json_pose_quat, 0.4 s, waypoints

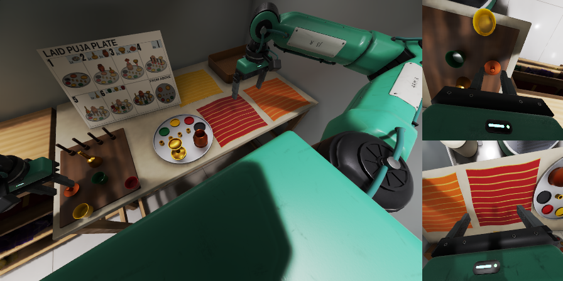R 430 -398 907, 0 0 -100, 0 100 0, 110. L 452 296 818, 0 -1 -100, 1 100 -1, 38. Base. Head -32 57. Camera 113 -37 1260, 46 -29 -84, -53 -85 0
{"right": {"position": [0.430, -0.398, 0.907], "rotation": [0.001, 0.000, -1.000, -0.001], "gripper": 0.110}, "left": {"position": [0.452, 0.296, 0.818], "rotation": [0.001, -0.004, -1.000, 0.003], "gripper": 0.038}, "base": [0.000, 0.000, 0.000], "head": [-0.555, 0.996]}

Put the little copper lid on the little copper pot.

{"right": {"position": [0.430, -0.399, 0.907]}, "left": {"position": [0.451, 0.295, 0.809], "rotation": [0.000, 0.000, -1.000, -0.001], "gripper": 0.035}}
